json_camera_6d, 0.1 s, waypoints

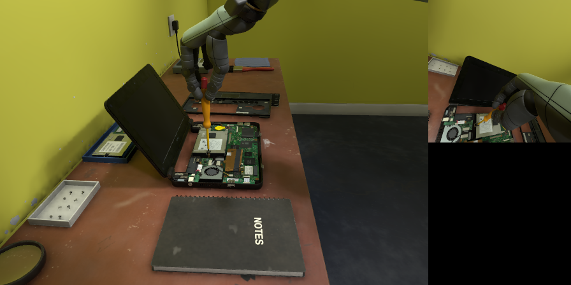R -15 -101 590, 0 85 53, -79 -33 52, 2, tips 22 45 148, 31 67 150, 7 67 149, -14 52 67. Camera 359, -4 -87 -49
{"arm": {"position": [-0.015, -0.101, 0.590], "rotation": [-0.611, 0.419, -0.672, -0.792, -0.327, 0.516], "gripper": 0.002, "thumb": [0.022, 0.045, 0.148], "index": [0.031, 0.067, 0.150], "middle": [0.007, 0.067, 0.149], "ring": [-0.014, 0.052, 0.067]}}

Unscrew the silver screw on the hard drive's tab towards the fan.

{"arm": {"position": [-0.015, -0.098, 0.592], "rotation": [-0.537, 0.447, -0.715, -0.843, -0.282, 0.457], "gripper": 0.000, "thumb": [0.017, 0.068, 0.139], "index": [0.028, 0.053, 0.144], "middle": [0.007, 0.055, 0.143], "ring": [-0.014, 0.051, 0.068]}}
